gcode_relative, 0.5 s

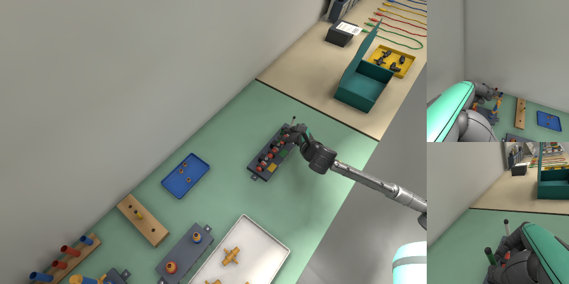R 349 -604 115, 70 -20 -69, -28 -96 0, 0, tips 15 37 124, 16 57 126, 7 45 63, -10 42 56, -22 41 51. L 544 108 498, -6 -73 -68, -97 -12 22, 96, tips 15 12 123, 21 -106 124, 4 -106 125, -13 -107 122, -28 -104 102. Base. Camera 367 -41 832, 23 -52 -82, -93 -36 -4

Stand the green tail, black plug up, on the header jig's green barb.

T1 G91 G1 X0.4 Y0.3 Z-6.6
